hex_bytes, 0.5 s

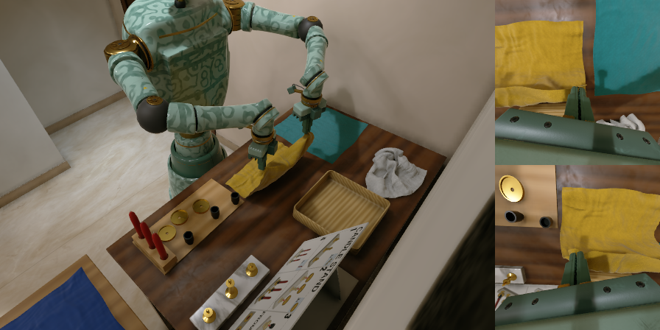R 31 736 709, 0 100 2, 43 -2 90, 1. L 200 734 886, 0 100 0, 86 0 52, 2. Base. Camera 897, -2 72 69, 100 2 0

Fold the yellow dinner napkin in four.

8AB823928800800800F7F8A27B3924800800800FD6800800800
